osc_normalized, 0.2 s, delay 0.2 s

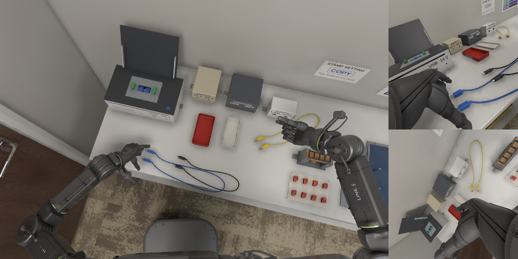R 495 -352 359, 50 86 -10, 21 -23 -95, 61, tips 13 -11 103, 13 89 104, 5 37 63, -8 33 56, -18 33 50. L 463 114 61, -11 -36 -93, -91 40 -5, 61, tips 13 11 103, 13 -89 104, 5 -37 63, -9 -34 56, -18 -32 51. Base. Camera 218 -74 1159, 31 -2 -95, -4 -100 1

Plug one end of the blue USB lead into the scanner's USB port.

[0.063, 0.270, -0.233, 0.667, 0.628, -0.111, -0.50, 0.000, 0.000, 0.000, 0.000, 0.000, 0.000, 0.000, 0.000, 0.000, 0.000, 0.000, 0.000, 0.000, 0.000, 0.000, 0.000, 0.000, 0.000, 0.000, 0.000, 0.000, -0.50, 0.000, 0.000, 0.000, 0.000, 0.000, 0.000, 0.000, 0.000, 0.000, 0.000, 0.000, 0.000, 0.000, 0.000, 0.000, 0.000, 0.000, 0.000]
